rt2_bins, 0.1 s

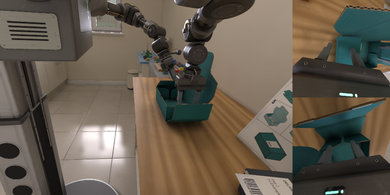R 511 -12 85, 1 0 -100, -100 8 -1, 57. L 554 248 114, 39 -37 -84, -22 -93 31, 59. Base. Camera 211 -578 366, 20 90 -39, 98 -19 5

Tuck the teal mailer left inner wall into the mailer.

0 128 128 128 128 128 128 121 127 121 122 128 128 128 117 128 128 128
